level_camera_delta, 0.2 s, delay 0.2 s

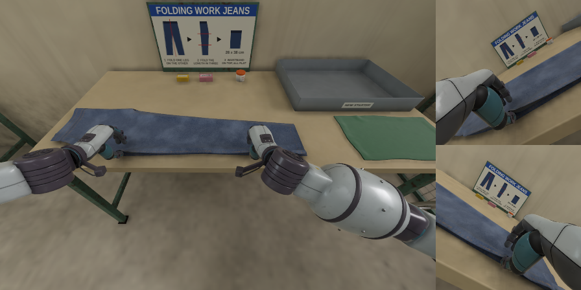R 130 475 408, 0 90 43, 1 -43 90, 26, tips 22 34 153, 30 81 155, 6 81 155. L -368 473 406, 1 91 42, 0 42 -91, 26, tips 22 -35 153, 30 -82 155, 6 -82 154. Base. Head 0 49. Camera 1311, 0 75 66, 100 0 0

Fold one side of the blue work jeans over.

R505465493490500499507t500497500i500502500m500502500 L503470495490502500507t500504500i500497500m500497500 B500500500
